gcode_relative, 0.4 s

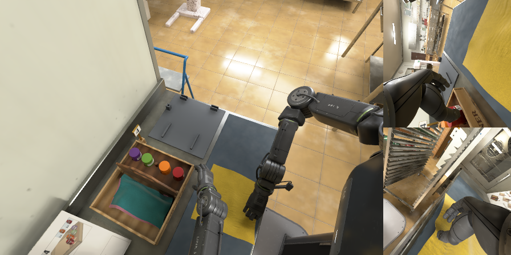R 269 16 23, 0 3 -100, -9 100 3, 27, tips 12 19 104, 18 59 106, 3 59 105, -11 59 102, -24 61 92. L 510 41 102, 58 3 -82, -10 99 -3, 50, tips 12 -8 104, 18 -70 106, 3 -71 105, -11 -71 102, -23 -73 92. Base. Camera 391 239 857, 29 -44 -85, -86 -51 -3

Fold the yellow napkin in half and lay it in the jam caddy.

T1 G91 G1 X-0.4 Y0.1 Z-6.3 A0.0 B0.0 C0.0 S27.0
T2 G91 G1 X0.0 Y0.0 Z0.0 A0.0 B0.0 C0.0 S49.5
